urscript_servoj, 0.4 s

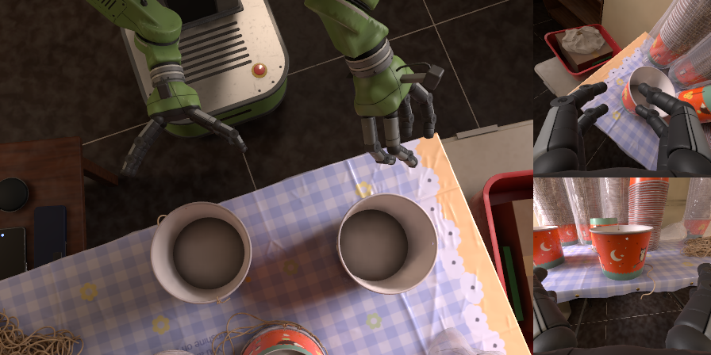R joints -36 -29 25 62 50 56 25, 476 -122 74, 99 -12 -9, -12 -99 0, 126, tips 18 -101 127, 18 102 129, -18 102 129, -18 -102 129. L joints -8 -21 42 90 135 80 -61, 586 215 212, 71 26 -66, 56 -77 30, 43, tips 18 30 147, 18 -29 147, -18 -29 147, -18 29 147. Torso joints 760. Camera 674 -47 954, -15 6 -99, 34 94 0
servoj([-0.6248, -0.5092, 0.4347, 1.0853, 0.8716, 0.9832, 0.4299]) # right
rq_move(0) # right
set_thumb([0.018, -0.101, 0.127]) # right
set_index([0.018, 0.102, 0.129]) # right
set_middle([-0.018, 0.102, 0.129]) # right
set_ring([-0.018, -0.102, 0.129]) # right
servoj([-0.1438, -0.3642, 0.7267, 1.5710, 2.3509, 1.3910, -1.0560]) # left
rq_move(168) # left
set_thumb([0.018, 0.030, 0.147]) # left
set_index([0.018, -0.029, 0.147]) # left
set_middle([-0.018, -0.029, 0.147]) # left
set_ring([-0.018, 0.029, 0.147]) # left
set_torso([0.760])

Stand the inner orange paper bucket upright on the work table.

halt
